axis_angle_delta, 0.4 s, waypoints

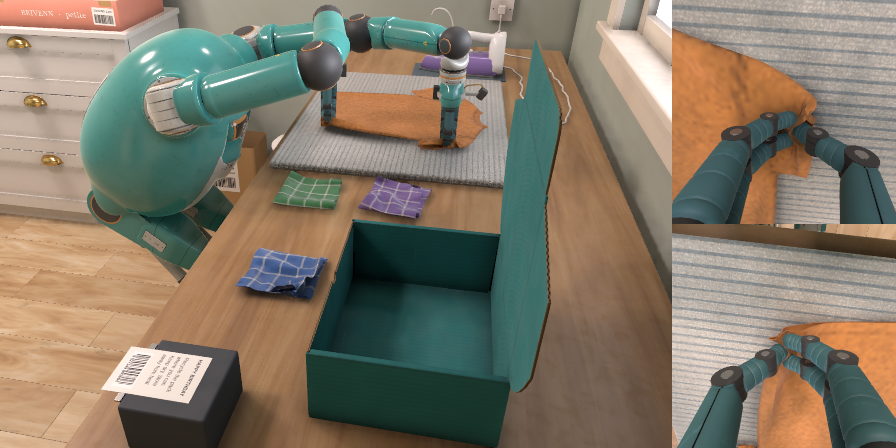R 375 76 823, 0 -6 -100, -18 98 -6, 0, tips 0 -5 146, 12 7 147, -12 5 146. L 683 46 800, 2 5 -100, 3 -100 -5, 0, tips 0 17 143, 12 4 144, -12 4 144. Base. Camera 706 -1322 1382, -19 83 -53, 98 22 0

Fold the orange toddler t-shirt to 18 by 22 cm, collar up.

right position: 0.0 0.0 0.0; thumb: 0.0 3.2 -2.2; index: 0.0 -2.6 -1.5; middle: 0.0 -2.4 -1.3
left position: -0.1 1.0 3.0; rotation: -0.81 0.18 0.56 2.7; thumb: 0.0 -2.4 -1.2; index: 0.0 1.8 -1.2; middle: 0.0 1.6 -1.1
base: 0.0 0.0 0.0
